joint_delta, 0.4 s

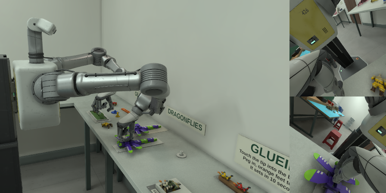R joints 88 61 -109 105 -54 77 50, 415 -215 40, 0 0 -100, -100 10 0, 0, tips 19 44 122, 20 56 123, 7 48 74, -11 45 65. L joints 97 36 -95 103 -45 79 70, 378 4 133, 0 0 -100, 100 -5 0, 29, tips 15 -19 122, 17 -82 123, 6 -47 80, -11 -43 72. Torso joints 659. Base. Camera -75 -1167 545, 51 82 -25, 85 -52 4

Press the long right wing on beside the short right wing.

R491494498491495495495500t501504499i500497499m500500498r500500499 L500499500496501503498501t500501500i500500500m500500499r500500500 T499 B500500500
